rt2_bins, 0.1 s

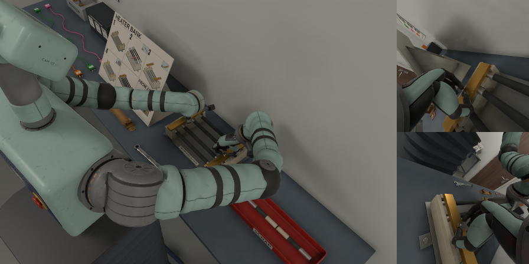R 453 -138 59, 0 0 -100, -43 90 0, 10, tips 14 23 90, 14 56 92, 6 36 62. L 484 87 60, 0 0 -100, -41 -91 0, 10, tips 15 -23 90, 15 -56 92, 6 -37 62. Base. Camera -108 -540 1011, 46 44 -77, 68 -74 -1

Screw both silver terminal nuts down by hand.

0 128 128 128 128 128 128 234 128 131 128 129 124 127 128 128 128 128 128 128 128 128 128 233 128 125 128 128 131 128 128 128 128 128 128 128
